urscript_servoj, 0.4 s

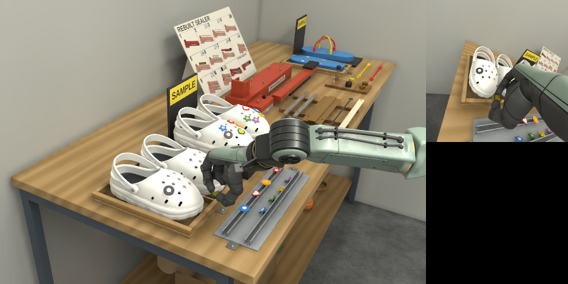R joints -41 7 91 -39 -69 69, 573 273 53, 22 8 -97, 92 -35 17, 6, tips 22 36 129, 24 71 131, 8 53 80, -13 50 72. Torso joints 771. Base. Camera 76 963 644, 52 -71 -47, -80 -60 2
servoj([-0.7120, 0.1173, 1.5944, -0.6761, -1.2085, 1.1992])
rq_move(241)
set_thumb([0.022, 0.036, 0.129])
set_index([0.024, 0.071, 0.131])
set_middle([0.008, 0.053, 0.080])
set_ring([-0.013, 0.050, 0.072])
set_torso([0.771])
set_base([0.000, 0.000, 0.0000])

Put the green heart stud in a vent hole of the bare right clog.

servoj([-0.7593, 0.2249, 1.4673, -0.8020, -1.3683, 1.5174])
rq_move(255)
set_thumb([0.023, 0.039, 0.128])
set_index([0.025, 0.069, 0.129])
set_middle([0.008, 0.053, 0.081])
set_ring([-0.013, 0.049, 0.072])
set_base([0.000, 0.000, 0.0001])
